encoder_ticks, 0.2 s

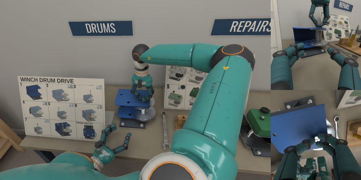R joints 102 67 -89 96 -79 77 -20, 504 -238 141, -1 1 -100, -37 -93 0, 3, tips 0 -10 143, 12 12 145, -12 7 143. L joints 13 11 -55 112 -56 -26 148, 375 -122 76, 79 -61 0, -61 -79 -1, 62, tips 0 40 146, 12 -39 147, -12 -39 147. Torso joints 464. Base. Camera -11 -182 648, 75 -4 -66, -10 -99 -6
3206,2814,1030,3142,1149,2925,1822,3,0,-10,143,12,12,145,-12,7,143,2192,2170,1425,3326,1413,1750,3731,62,0,40,146,12,-39,147,-12,-39,147,464,0,0,2048

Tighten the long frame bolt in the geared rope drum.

3203,2814,1028,3141,1149,2924,1823,0,0,19,124,12,-15,131,-12,-14,132,2193,2170,1425,3326,1414,1749,3730,63,0,41,146,12,-39,147,-12,-39,147,463,0,0,2048
